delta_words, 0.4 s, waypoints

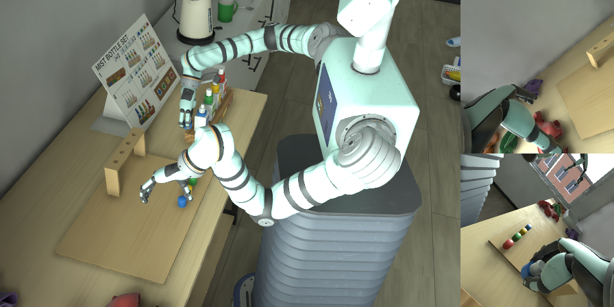R -66 988 1266, -1 100 1, -27 1 -96, 22, tips 12 20 104, 20 55 106, 4 55 104. L -82 823 774, 0 100 0, 100 0 2, 81, tips 13 10 103, 18 -89 104, 3 -89 105. Base. Camera 1926, 5 66 75, 100 -7 0

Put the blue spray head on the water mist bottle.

R right 29 up 34 away 61 ccw 36 tipright 1 close 15t502517495i498490497m500494498 L right 0 tipaway 0 B500500500
